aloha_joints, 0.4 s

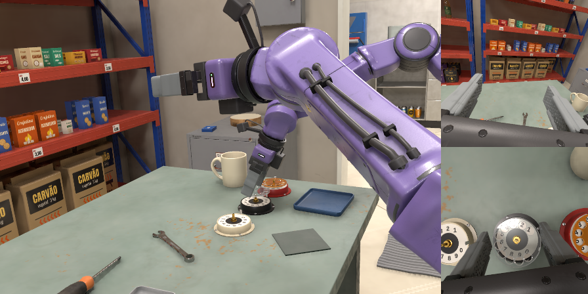R joints 124 6 29 72 125 45 17, 679 -110 62, 40 7 -91, 16 -99 0, 74. L joints 151 88 57 127 49 45 29, 550 303 381, 97 -24 -10, -24 -97 -5, 94. Torso joints 636. Camera 169 807 444, 53 -81 -25, -84 -53 -6
[2.631, 1.544, 1.003, 2.212, 0.864, 0.781, 0.511, 1.00, 2.172, 0.102, 0.508, 1.262, 2.175, 0.786, 0.292, 0.78, 0.636]

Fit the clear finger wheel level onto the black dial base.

[2.631, 1.544, 1.003, 2.212, 0.864, 0.781, 0.511, 1.00, 2.156, 0.099, 0.505, 1.260, 2.170, 0.770, 0.304, 0.68, 0.636]
